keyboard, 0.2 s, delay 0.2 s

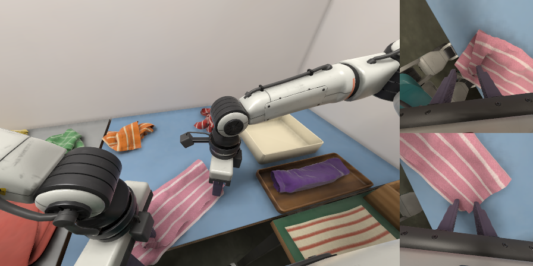R 54 418 224, 0 100 0, 18 0 98, 36. L -122 406 65, 2 100 -7, 11 7 99, 50. Base. Head -15 42. Camera 437, 0 67 74, 100 0 0

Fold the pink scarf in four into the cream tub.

R> f1
